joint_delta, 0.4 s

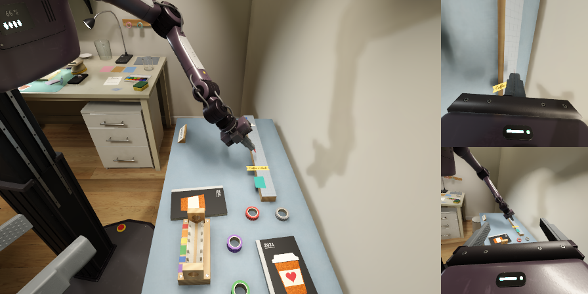R joints -24 108 -42 102 69 62 -105, 363 -319 414, 27 96 -7, 92 -24 32, 110. L joints 47 47 -93 82 -4 -42 12, 578 271 91, 66 13 -73, 72 14 68, 0. Torso joints 921. Base. Camera 547 -402 628, -10 77 -63, 99 16 3

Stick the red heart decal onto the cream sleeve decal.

R500501500500500499500500 L536535619565160523644500 B500500500
